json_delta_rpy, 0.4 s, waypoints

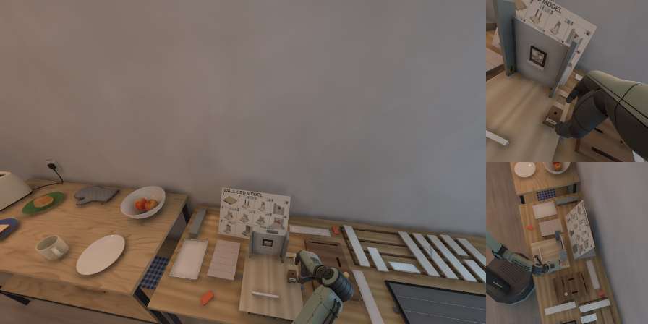R 288 -442 122, 13 16 -98, 79 -61 0, 34, tips 19 20 149, 19 93 150, 8 53 90, -13 48 80. Base. Head -30 33. Camera 107 -45 957, 73 -41 -55, -50 -87 0

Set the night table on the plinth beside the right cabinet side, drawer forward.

{"arm": {"position": {"x": 9.3, "y": 14.2, "z": -39.9}, "rotation": {"roll": 0.1, "pitch": 0.0, "yaw": 0.0}, "thumb": {"thumb_x": 0.1, "thumb_y": 0.1, "thumb_z": 0.0}, "middle": {"middle_x": 0.0, "middle_y": 0.1, "middle_z": 0.2}, "ring": {"ring_x": 0.0, "ring_y": 0.0, "ring_z": 0.1}}}
